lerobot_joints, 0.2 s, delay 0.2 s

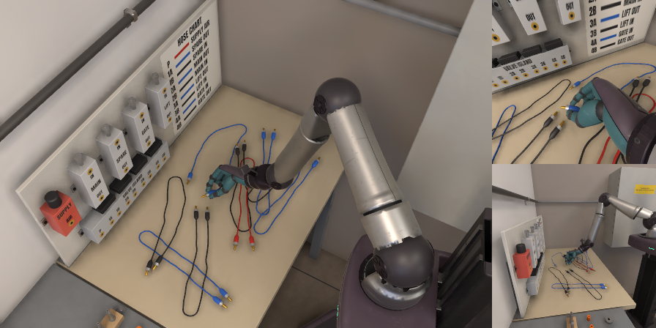R joints 53 67 14 100 -45 -39 62, 563 -246 43, 55 49 -67, 66 -75 0, 2, tips 15 35 124, 16 59 125, 6 45 64, -11 43 57, -22 42 51. Torso joints 792. Base. Camera 245 507 1280, 16 -57 -80, -96 -27 0
{"j1.pos": 53.0, "j2.pos": 66.9, "j3.pos": 13.8, "j4.pos": 100.0, "j5.pos": -45.3, "j6.pos": -38.9, "j7.pos": 61.7, "grip.pos": 2, "thumb_x.pos": 15.4, "thumb_y.pos": 35.4, "thumb_z.pos": 124.0, "index_x.pos": 15.8, "index_y.pos": 59.5, "index_z.pos": 124.8, "middle_x.pos": 6.4, "middle_y.pos": 44.9, "middle_z.pos": 63.6, "ring_x.pos": -10.5, "ring_y.pos": 42.7, "ring_z.pos": 56.6, "little_x.pos": -22.0, "little_y.pos": 41.9, "little_z.pos": 51.3, "t1.pos": 792.2, "forward.pos": 0.0, "left.pos": 0.0, "turn_left.pos": 0.0}

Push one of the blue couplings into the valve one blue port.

{"j1.pos": 40.6, "j2.pos": 65.2, "j3.pos": 11.2, "j4.pos": 107.2, "j5.pos": -3.7, "j6.pos": -47.8, "j7.pos": 49.0, "grip.pos": 0, "thumb_x.pos": 18.7, "thumb_y.pos": 46.8, "thumb_z.pos": 120.0, "index_x.pos": 17.8, "index_y.pos": 47.5, "index_z.pos": 121.1, "middle_x.pos": 6.5, "middle_y.pos": 44.8, "middle_z.pos": 62.7, "ring_x.pos": -10.7, "ring_y.pos": 42.8, "ring_z.pos": 56.7, "little_x.pos": -21.6, "little_y.pos": 41.3, "little_z.pos": 50.7, "t1.pos": 792.2, "forward.pos": -0.1, "left.pos": 0.0, "turn_left.pos": 0.0}
